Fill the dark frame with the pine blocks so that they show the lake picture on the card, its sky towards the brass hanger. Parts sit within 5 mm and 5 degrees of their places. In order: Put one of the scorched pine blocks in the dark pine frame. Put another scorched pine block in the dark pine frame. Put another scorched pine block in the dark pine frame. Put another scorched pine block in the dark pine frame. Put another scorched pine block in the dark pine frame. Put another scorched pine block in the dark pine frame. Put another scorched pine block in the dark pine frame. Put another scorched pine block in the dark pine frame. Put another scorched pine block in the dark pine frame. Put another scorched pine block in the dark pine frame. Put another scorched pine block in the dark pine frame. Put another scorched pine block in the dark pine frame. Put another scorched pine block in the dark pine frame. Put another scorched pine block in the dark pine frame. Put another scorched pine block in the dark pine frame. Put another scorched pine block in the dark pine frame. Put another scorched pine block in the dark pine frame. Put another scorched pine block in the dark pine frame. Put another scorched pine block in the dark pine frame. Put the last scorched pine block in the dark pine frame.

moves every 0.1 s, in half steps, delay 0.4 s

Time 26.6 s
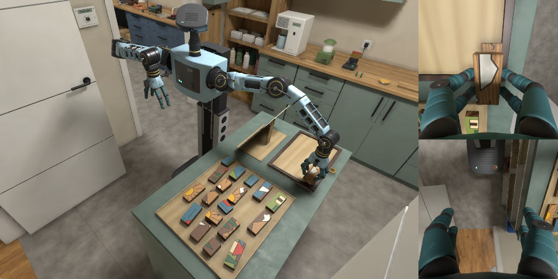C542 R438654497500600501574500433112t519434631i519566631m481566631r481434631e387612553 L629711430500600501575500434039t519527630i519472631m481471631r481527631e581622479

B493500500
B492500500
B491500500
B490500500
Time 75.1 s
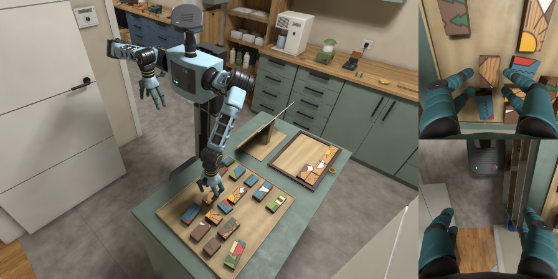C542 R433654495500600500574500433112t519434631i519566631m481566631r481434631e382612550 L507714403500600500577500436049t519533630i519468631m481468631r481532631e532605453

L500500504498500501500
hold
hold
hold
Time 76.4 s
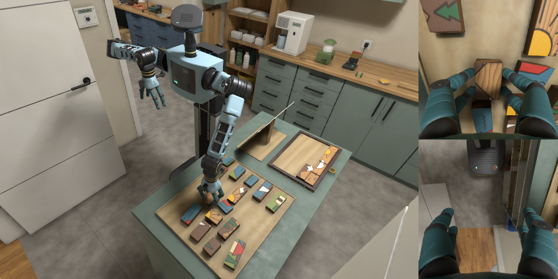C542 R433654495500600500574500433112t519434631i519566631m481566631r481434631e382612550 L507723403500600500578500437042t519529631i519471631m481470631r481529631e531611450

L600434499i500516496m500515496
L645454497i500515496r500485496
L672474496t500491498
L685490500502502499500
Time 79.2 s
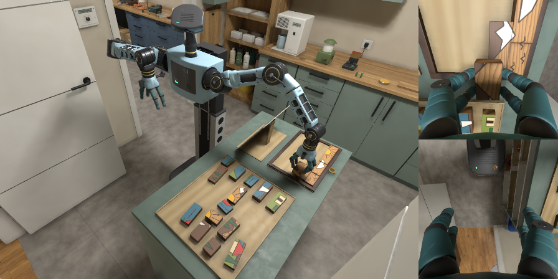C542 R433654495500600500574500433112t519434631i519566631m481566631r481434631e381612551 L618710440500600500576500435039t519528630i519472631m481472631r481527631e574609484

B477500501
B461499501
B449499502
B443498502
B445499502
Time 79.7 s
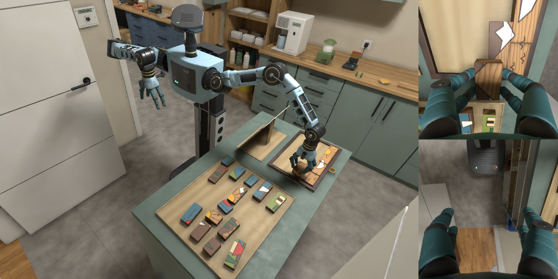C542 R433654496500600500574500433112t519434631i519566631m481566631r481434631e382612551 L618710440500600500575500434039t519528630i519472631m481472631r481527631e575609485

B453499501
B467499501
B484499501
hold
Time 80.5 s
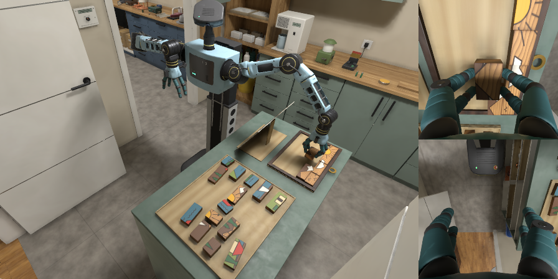C542 R457653522499600500575500433112t519434631i519566631m481566631r481434631e404612576 L642710468499600499576500435039t519528630i519472631m481472631r481527631e597609511

hold
hold
hold
hold
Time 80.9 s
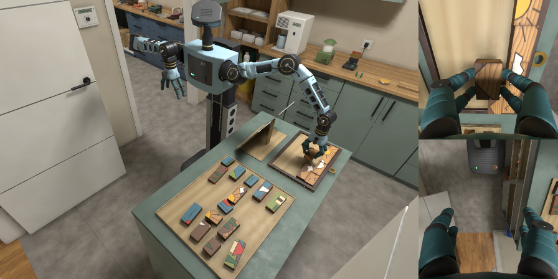C542 R455654520500600500575500433112t519434631i519566631m481566631r481434631e404612575 L641710467500600500576500435039t519528630i519472631m481472631r481527631e597609511

hold
hold
L502512503500502500500
L501528502
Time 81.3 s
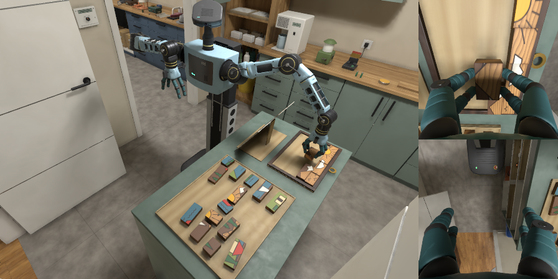C542 R456654521500600500575500433112t519434631i519566631m481566631r481434631e404612575 L641710467500600500576500435039t519528630i519472631m481472631r481527631e597609511

L501544502502502499500
L501550502
L501548502
L498540501
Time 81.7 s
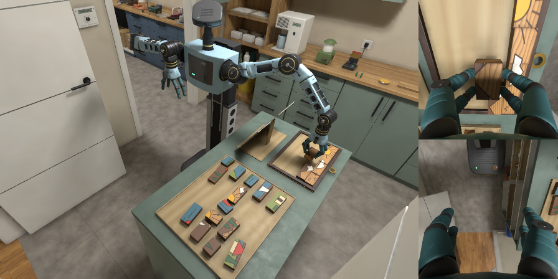C542 R456654521500600500575500433112t519434631i519566631m481566631r481434631e404612575 L641710467500600500576500435039t519528630i519472631m481472631r481527631e597610511

L497526499
L494516497
L495508498
hold
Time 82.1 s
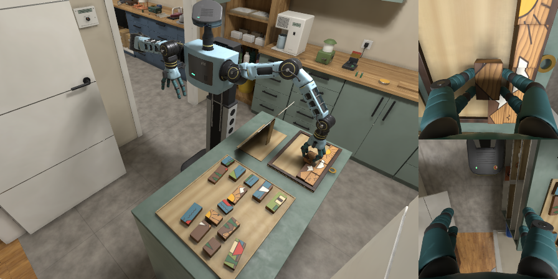C542 R456654521500600500575500433112t519434631i519566631m481566631r481434631e404612575 L641718467500600501575501434039t519528630i519472631m481472631r481527631e598615508

hold
hold
hold
L497496504491500491500t500495499i500508498m500508498r500493498
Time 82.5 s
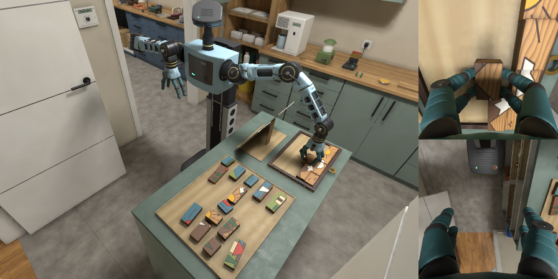C542 R456654521500600500575500433112t519434631i519566631m481566631r481434631e404612576 L641722466500600501575500434039t519528630i519472631m481472631r481527631e598617507

L497492504482500480500t500499500i500499500m500501500r500501500
L497488504475500472500t500502500i500498500m500498500r500502500
L500486500473500472500t500504500i500497500m500497500r500503500
L508488493479500479500t500503500
L519492485
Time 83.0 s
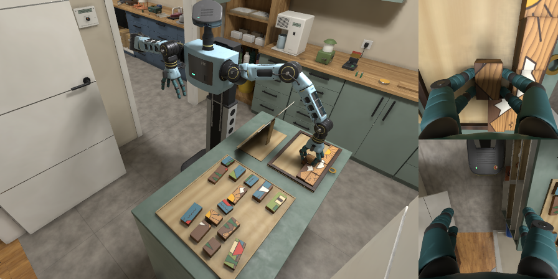C542 R456654521500600500575500433112t519434631i519566631m481566631r481434631e404612575 L641722466501600500575500434039t519528630i519472631m481472631r481528631e598617507

L524496482494500494500i500498500m500499500r500502500
L523500483
L516500487i500499500
L508498493
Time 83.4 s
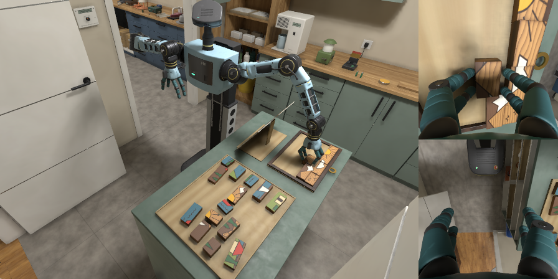C542 R456654521500600500575500433112t519434631i519566631m481566631r481434631e404612575 L641720466515598487574481435046t519531631i519469631m481469631r481531631e597610509

L501494502
L497490506
L493478508
L490468506
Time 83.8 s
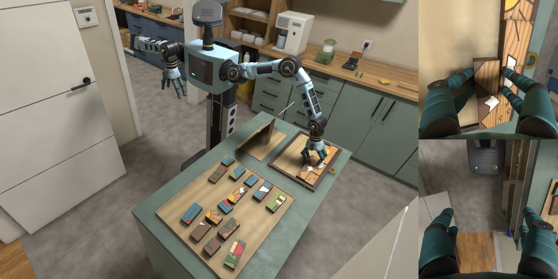C542 R456654521500600500575500433112t519434631i519566631m481566631r481434631e404612575 L645720462517597485573477436048t519532631i519468631m481468631r481532631e597611508

L475462496
L456464479501500502500
L422474454503500505500
L393486431506500506500
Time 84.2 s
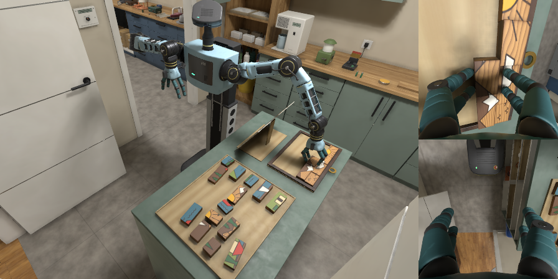C542 R456654521500600500575500433112t519434631i519566631m481566631r481434631e404612575 L645719463517597485573477436048t519532631i519468631m481468631r481532631e597611509

L368494420507500508500
L356500415508500510500
L347500423509500511500
L345498431510500513500
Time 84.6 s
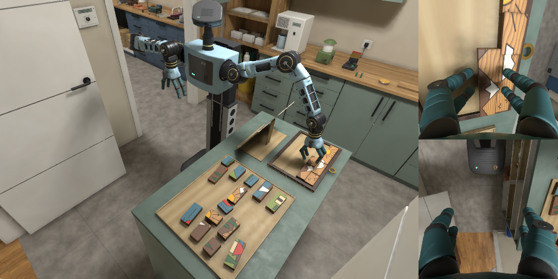C542 R456654521500600500575500433112t519434631i519566631m481566631r481434631e404612575 L639714460517597485573477436048t519532631i519468631m481468631r481532631e593605508

L339498441510500513500e456500458
L336498447510500513500e457502460
L333498456508500514500
L332498461508498514500
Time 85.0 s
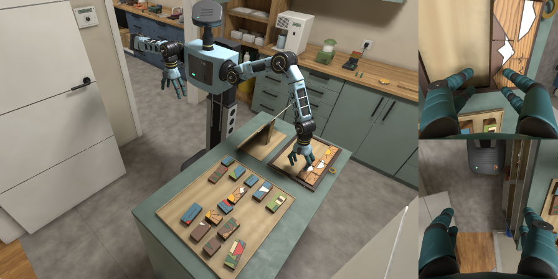C542 R456654521500600500575500433112t519434631i519566631m481566631r481434631e404612575 L618713447513599489574483435048t519532631i519468631m481468631r481532631e585603498

L336498468507498512500
L343498473506500510500
L367498480505500509500
L396496487504500507500
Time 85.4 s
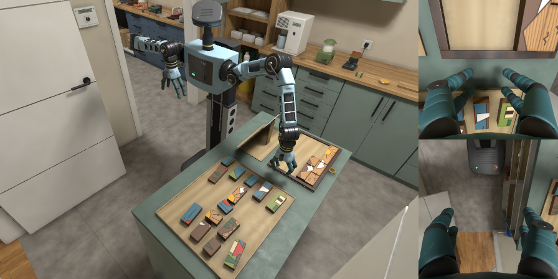C542 R456654521500600500575500433112t519434631i519566631m481566631r481434631e404612575 L593713437507600495575491435048t519532631i519468631m481468631r481532631e577602491

L434496493
hold
hold
hold
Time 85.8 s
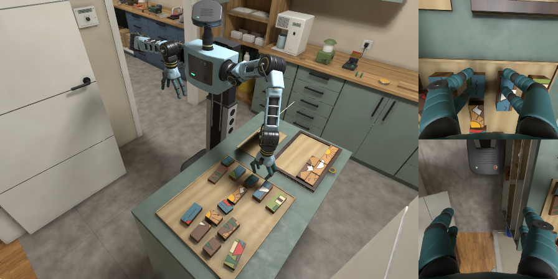C542 R456654521500600500575500433112t519434631i519566631m481566631r481434631e404612575 L568714433502600499576498435048t519532631i519468631m481468631r481532631e569602486

hold
hold
hold
hold
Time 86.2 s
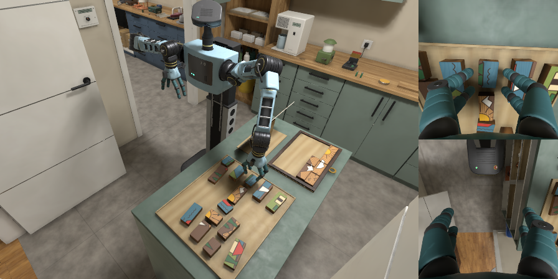C542 R456654521500600500575500433112t519434631i519566631m481566631r481434631e404612575 L560714431500600500576500435048t519532631i519468631m481468631r481532631e566603484

hold
L501496502
hold
hold
L502498503
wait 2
B501500500
L499498503 B507500500
B519500499
B532500499
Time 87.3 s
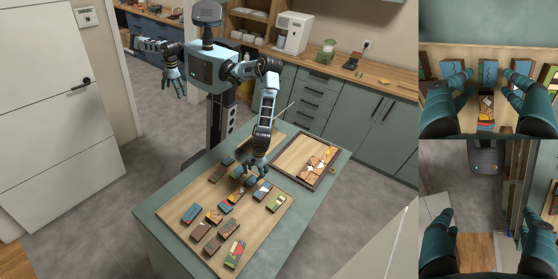C542 R456654521500600500575500433112t519434631i519566631m481566631r481434631e404612575 L560713431500600500576500435048t519532631i519468631m481468631r481532631e566603484

B542500499
B547500499
B547500499
B541500499
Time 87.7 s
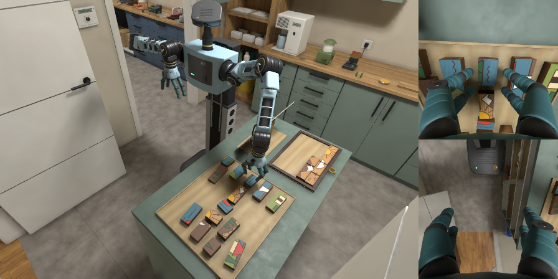C542 R455653520500600500575500433112t519434631i519566631m481566631r481434631e402612573 L558713430500600500576500435048t519532631i519468631m481468631r481532631e564603482

B531500499
B518500499
hold
hold
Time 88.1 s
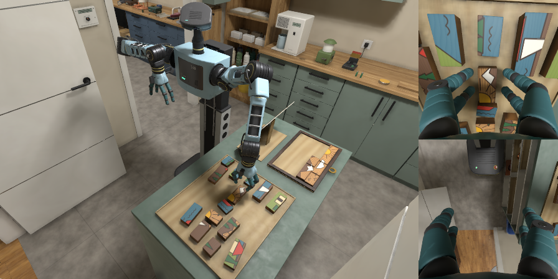C542 R441654504500600501574500433112t519434631i519566631m481566631r481434631e390612560 L544714415500600500576500435048t519532631i519468631m481468631r481532631e552603468

hold
hold
hold
L497520499t500503500i500498500m500498500r500502500
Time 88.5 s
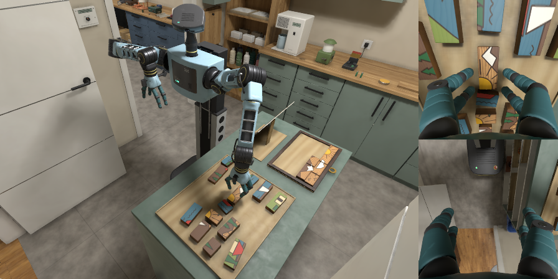C542 R435654498500600500574500433112t519434631i519566631m481566631r481434631e384612554 L539713408500600500576500435048t519532631i519468631m481468631r481532631e546602462

L498538501
L500548504m500498500
L499548503
L499540503
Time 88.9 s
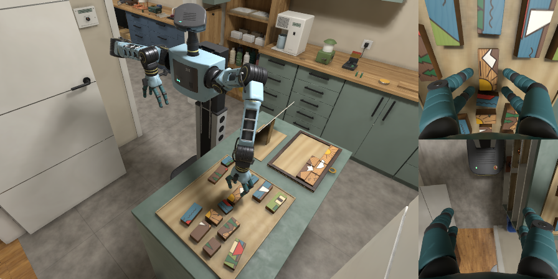C542 R436654499500600500574500433112t519434631i519566631m481566631r481434631e384612554 L539713409500600500576500435048t519532631i519468631m481468631r481532631e546603462

L499530503
L499518503
L500508504
hold
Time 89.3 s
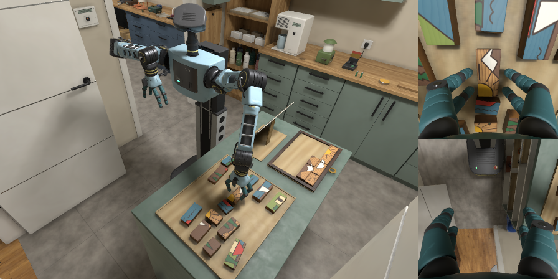C542 R436654499500600500574500433112t519434631i519566631m481566631r481434631e384612554 L539720409500600500576500435052t519535631i519466631m481466631r481534631e546607459

hold
hold
hold
Lt500495500i500505500m500505500r500495500
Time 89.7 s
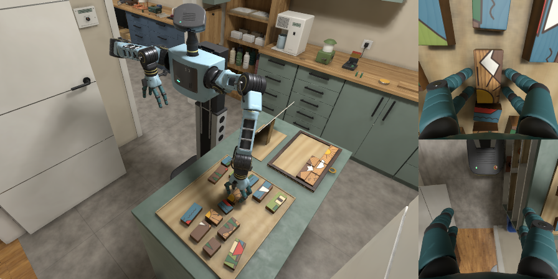C542 R436654499500600500574500433112t519434631i519566631m481566631r481434631e384612554 L539724409500600500576500435052t519535631i519466631m481466631r481534631e545610458

L499500503
L499498503i500505500m500505500r500495500
L499496503t500496500i500505500m500505500r500495500
L499492503t500496500i500505500m500505500r500495500
L499484503t500500501i500501500m500501500r500499500
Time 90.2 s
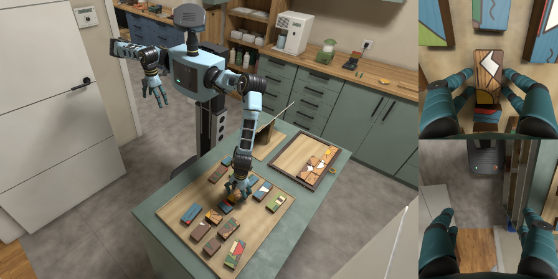C542 R436654499500600500574500433112t519434631i519566631m481566631r481434631e384612554 L539724409500600500576500435048t519532631i519468631m481468631r481532631e546610458

L502464503t500497500i500507499m500507499r500494499
L507442501500502500500t500493498i500513497m500513497r500488497
L529432495500522500500t500490497i500516496m500516496r500484496
L554434490500544500500
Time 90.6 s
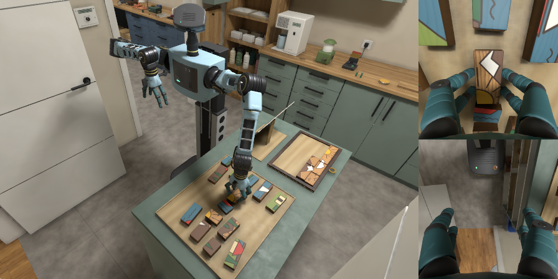C542 R436654499500600500574500433112t519434631i519566631m481566631r481434631e384612554 L539724409500600500576500435042t519529631i519471631m481471631r481529631e545610458

L576454488500568500500
L583474488502582499500
L583490493502590499500
L578496500500592500500
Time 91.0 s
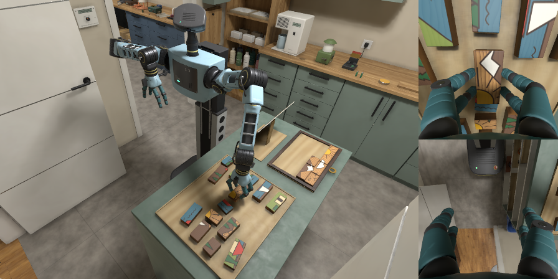C542 R435654499500600500574500433112t519434631i519566631m481566631r481434631e384612554 L541716408500600500572500431039t519528630i519472631m481472631r481528631e547606460

L573498507499594498500
L568498515499594498500
L566498520499594498500
L564498524500594500500
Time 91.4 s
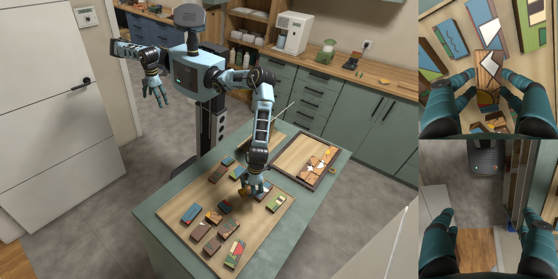C542 R436654499500600500574500433112t519434631i519566631m481566631r481434631e384612554 L553712406500600501537501407039t519528630i519472631m481472631r481528631e556607465

L562498525500594500500
L559498527500594500500
L557498528499592498500
L556498531499592498500
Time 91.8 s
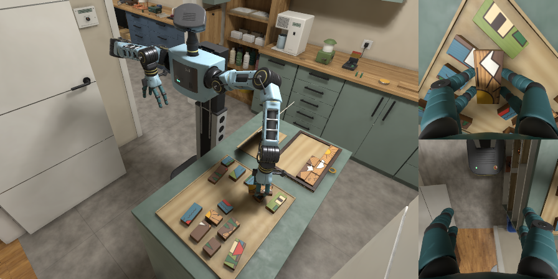C542 R436654499500600500574500433112t519434631i519566631m481566631r481434631e384612554 L564712407500600500487500401039t519528630i519472631m481472631r481528631e563610469

L556498531499592498500
L557498532500594500500
L559498531502594499500
L558498534502594499500
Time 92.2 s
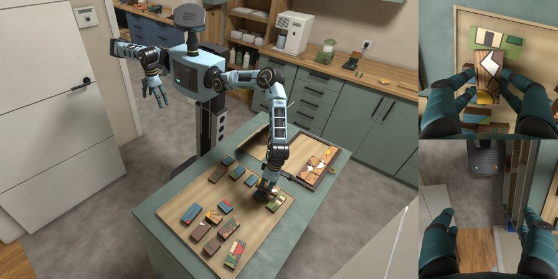C542 R436654499500600500574500433112t519434631i519566631m481566631r481434631e384612554 L574712411500600500441500419039t519528630i519472631m481472631r481528631e568611473

L559498536500592500500
L560498538500592500500
L561498539500594500500
L562498541500594500500
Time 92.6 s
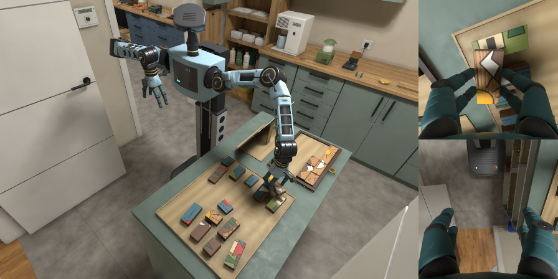C542 R436654499500600500574500433112t519434631i519566631m481566631r481434631e384612554 L583712416500600500409500458039t519528630i519472631m481472631r481528631e571612477

L566498544500594500500
L569498546500592500500
L569498546500584500500
L566500544500572500500
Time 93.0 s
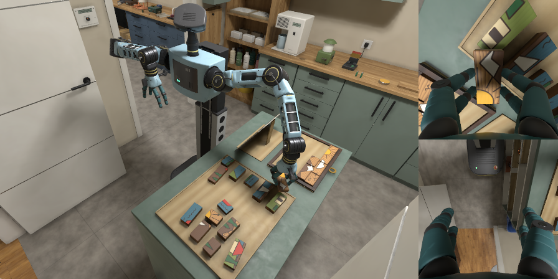C542 R436654499500600500574500433112t519434631i519566631m481566631r481434631e384612554 L592712421500600500400500507039t519528630i519472631m481472631r481528631e575612482

L547498531500550500500
hold
L509498509
hold
